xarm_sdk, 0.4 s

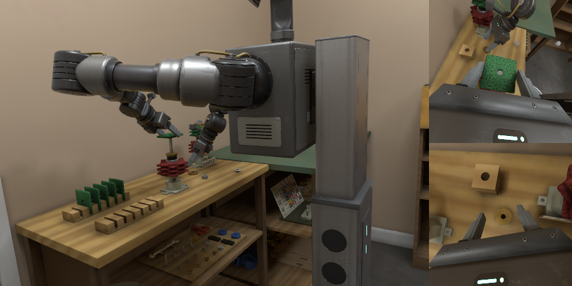R 587 -242 58, 54 19 -82, 33 -95 0, 68. L 521 -32 226, -1 -79 -61, -100 1 0, 71. Base. Camera -313 910 418, 55 -82 -19, -84 -55 -6
right.set_servo_cartesian([586.6, -241.8, 58.5, 179.9, -35.1, 19.0])
right.set_gripper_position(528)
left.set_servo_cartesian([520.7, -31.8, 226.0, 179.8, -52.2, -90.6])
left.set_gripper_position(552)
base.move(0.0, 0.0, 0.0)

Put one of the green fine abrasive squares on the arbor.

right.set_servo_cartesian([586.5, -242.0, 58.8, 179.9, -35.0, 19.0])
left.set_servo_cartesian([520.4, -30.8, 188.9, 179.8, -52.1, -90.6])
left.set_gripper_position(549)
